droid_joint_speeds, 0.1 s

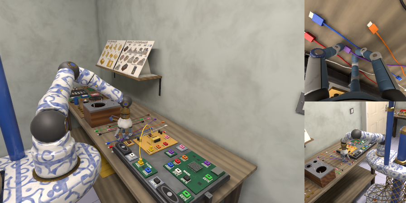R joints -69 62 -59 110 76 58 -39, 455 219 16, -1 12 -99, 99 17 1, 21, tips 0 -39 147, 7 4 146, -7 4 146. Torso joints 563. Base. Camera 17 -637 588, 57 75 -33, 80 -60 2

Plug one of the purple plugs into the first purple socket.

[0.26, 0.21, -0.06, -0.49, -0.38, 0.72, 0.37, 0.87, 0.000, 0.000, 0.000, 0.000, 0.000, 0.000, 0.000, 0.000, 0.000, 0.010, 0.000, 0.000, 0.00]
